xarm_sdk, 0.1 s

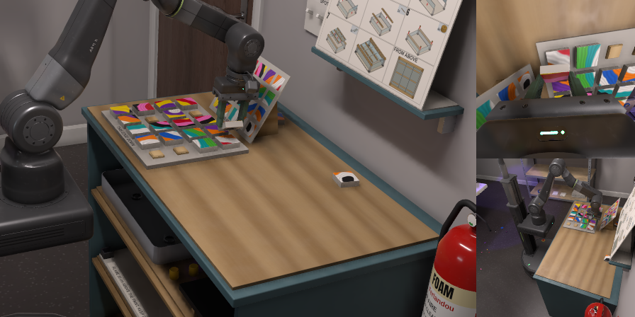R 579 9 80, -6 10 -99, -100 3 7, 49. Base. Camera -299 -1622 905, 44 78 -45, 89 -45 7
arm.set_servo_cartesian([578.6, 8.9, 79.5, 176.1, 5.5, -92.2])
arm.set_gripper_position(378)
base.move(0.0, 0.0, 0.0)

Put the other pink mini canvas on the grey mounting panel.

arm.set_servo_cartesian([550.7, 43.8, 79.7, 170.2, 8.8, -76.9])
arm.set_gripper_position(309)
